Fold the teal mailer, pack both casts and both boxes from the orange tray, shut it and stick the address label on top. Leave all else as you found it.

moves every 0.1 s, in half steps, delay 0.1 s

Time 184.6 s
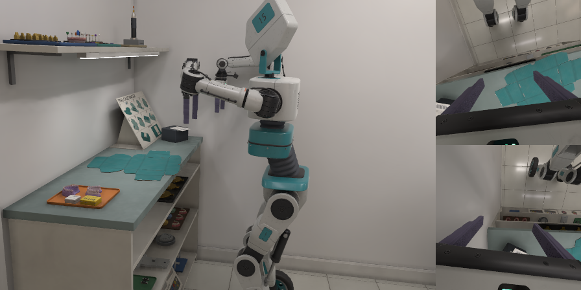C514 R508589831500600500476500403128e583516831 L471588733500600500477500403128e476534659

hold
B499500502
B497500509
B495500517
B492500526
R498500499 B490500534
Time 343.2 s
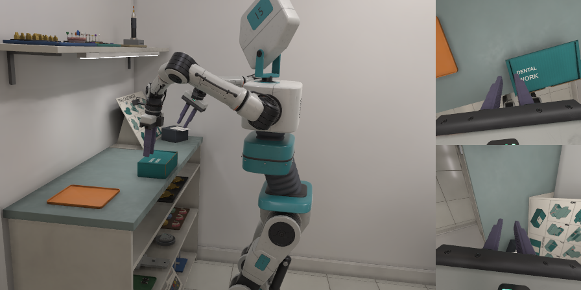C514 R458600765455587522420450533029e557543778 L434610651490599505521497598030e471517582

R514522604508512517500
R515524603508512517500
R513524602508510517500
R514524604508510517500
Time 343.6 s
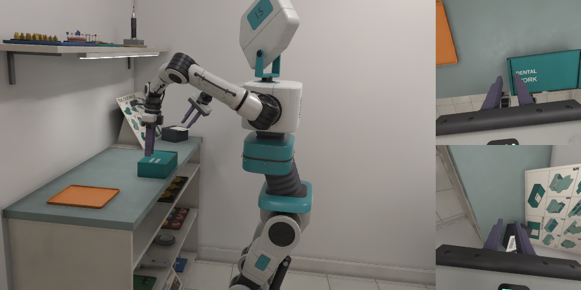C514 R461605788446579530430438536029e570549779 L434611652493600500512500599030e471517589

R514522604507512519500
R515522603507512519500
R513522597507510516500
R510514565505506510500
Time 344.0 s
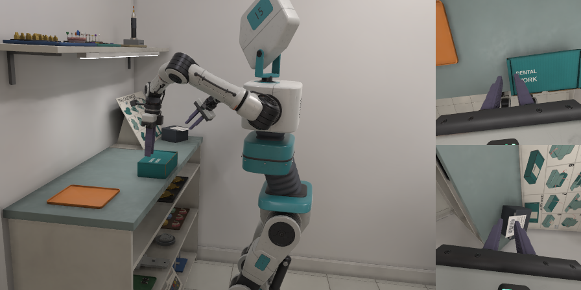C514 R464609808440571538440429538029e579552779 L434611652493600500512500599030e471517588

hold
hold
hold
R489512510
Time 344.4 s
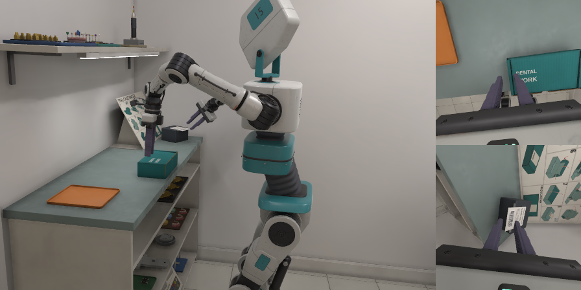C514 R465611816438567541445426537029e580552778 L434611652493600501512500599030e471517588

R478524517
R475528518e465494504
R476526516500502500500e467494504
R481520512e472496504
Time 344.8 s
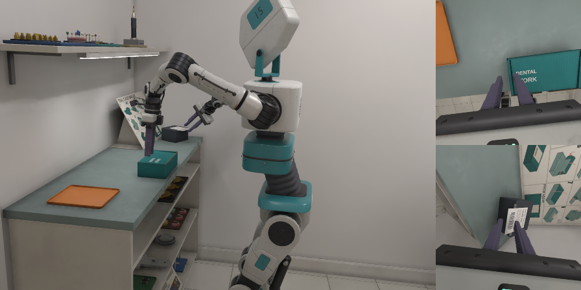C514 R461615820438567542445426538029e575552779 L434610652493600501512500599030e471517588

R486518508e480500502
R491508506e490500501
Re497500501
R500498500
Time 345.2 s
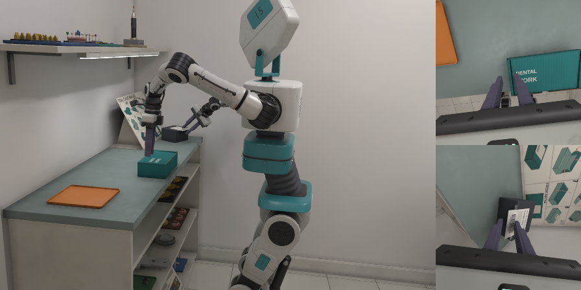C514 R458619821439567542445426538029e571552779 L434611652493600500512500599030e471517588

R501498498500500500470 L500500500
R500500500
hold
hold
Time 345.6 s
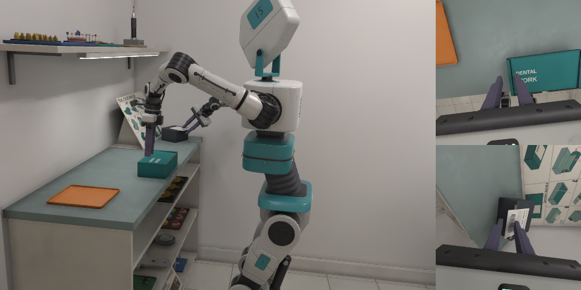C514 R458618821439567542445426538028e571551779 L434611652493600501512500599030e471517588

hold
hold
R504534498495500492500
hold
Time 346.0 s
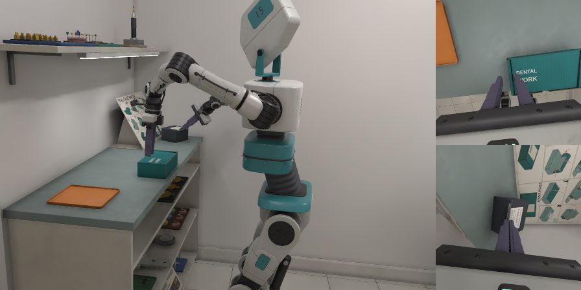C514 R458614822436564543448423536000e572551779 L434611652493600501512500599030e471517588

hold
R512520496
R518502494
R519464493
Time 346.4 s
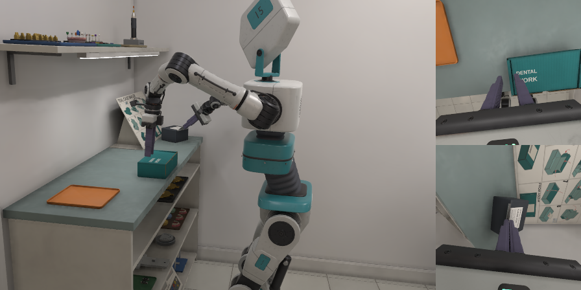C514 R458614822436564543447423536000e572551779 L434611652493600501512500599030e471517588

R520426491
R506410487
R497430477498498496500
R493454454498494499500
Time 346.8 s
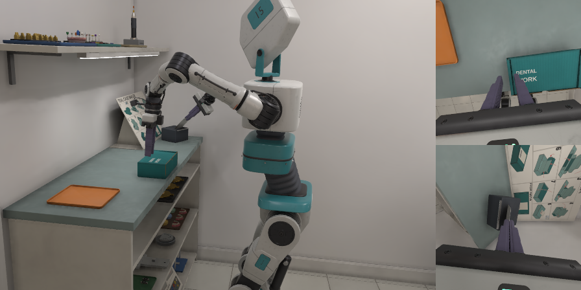C514 R461601820438567542445425537000e576550779 L434610652493600501512500599030e471517588

R490476428500490500500
R489490414502490501500
R484498406500490500500
R486500405500488500500
